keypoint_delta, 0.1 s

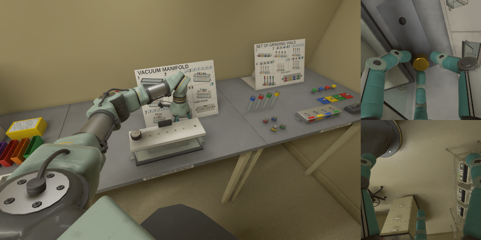R 529 171 -80, 0 100 0, 89 0 -45, 142, tips 0 -84 145, 73 42 146, -72 42 146. L -5 565 582, 0 100 0, -40 0 92, 38, tips 0 27 146, 23 -14 147, -23 -13 147. Base. Head 35 42. Camera 612, 0 68 74, 100 0 0

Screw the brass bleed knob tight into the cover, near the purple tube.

R500500500t500500500i500500500m500499500 L500503501501501500501501500t500501500i500500500m500500500 B500500500 E500500
